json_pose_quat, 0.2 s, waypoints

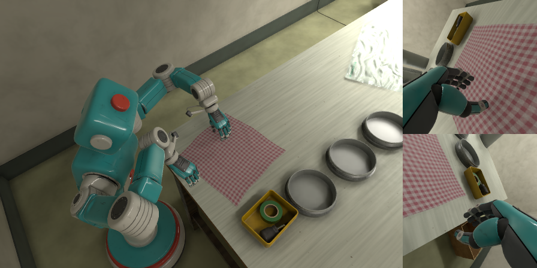R 323 -18 84, 1 -1 -100, 95 -30 1, 22, tips 10 15 82, 14 47 83, 3 47 83, -8 47 81, -19 49 72. L 381 171 45, 2 -2 -100, -71 70 -2, 36, tips 10 -8 82, 14 -54 83, 2 -54 83, -8 -54 81, -19 -55 72. Camera 482 -403 809, -16 59 -79, 98 16 -9
{"right": {"position": [0.323, -0.018, 0.084], "rotation": [0.005, 0.806, 0.592, 0.001], "gripper": 0.022, "thumb": [0.010, 0.015, 0.082], "index": [0.014, 0.047, 0.083], "middle": [0.003, 0.047, 0.083], "ring": [-0.008, 0.047, 0.081], "little": [-0.019, 0.049, 0.072]}, "left": {"position": [0.381, 0.171, 0.045], "rotation": [0.004, -0.387, 0.922, -0.010], "gripper": 0.036, "thumb": [0.010, -0.008, 0.082], "index": [0.014, -0.054, 0.083], "middle": [0.002, -0.054, 0.083], "ring": [-0.008, -0.054, 0.081], "little": [-0.019, -0.055, 0.072]}}

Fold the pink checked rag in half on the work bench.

{"right": {"position": [0.305, 0.030, 0.071], "rotation": [0.010, 0.844, 0.537, 0.002], "thumb": [0.010, 0.015, 0.083]}, "left": {"position": [0.393, 0.218, 0.048], "rotation": [0.004, -0.425, 0.905, -0.011], "little": [-0.019, -0.056, 0.072]}}
